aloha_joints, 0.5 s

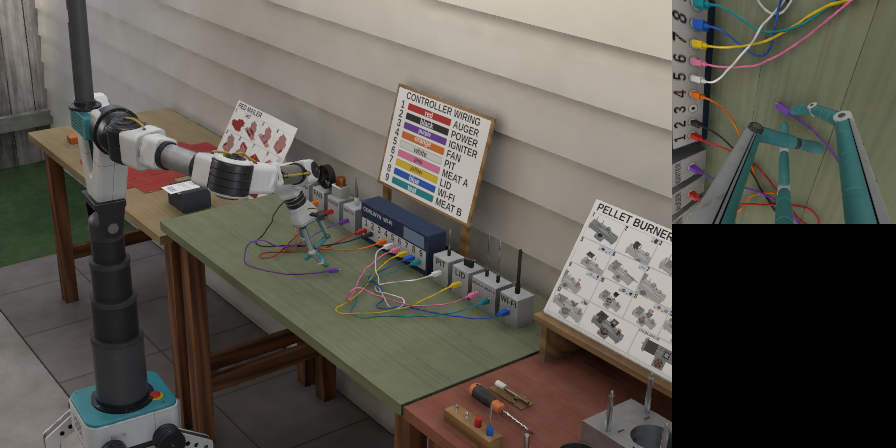R joints 92 74 -108 109 -118 59 60, 531 -382 45, 41 -11 -91, -88 23 -42, 46, tips 0 53 154, 15 9 200, -15 9 200. Torso joints 415. Base. Camera -789 -2753 1330, 45 80 -40, 87 -50 0
[1.608, 1.297, -1.891, 1.910, -2.062, 1.038, 1.042, 0.27, 0.000, 0.053, 0.154, 0.015, 0.009, 0.200, -0.015, 0.009, 0.200, 0.415, 0.000, 0.000, 0.000]

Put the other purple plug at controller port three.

[1.553, 1.242, -1.895, 1.823, -2.077, 0.976, 1.042, 0.26, 0.000, 0.053, 0.154, 0.015, 0.009, 0.200, -0.015, 0.009, 0.200, 0.415, 0.000, 0.000, 0.000]
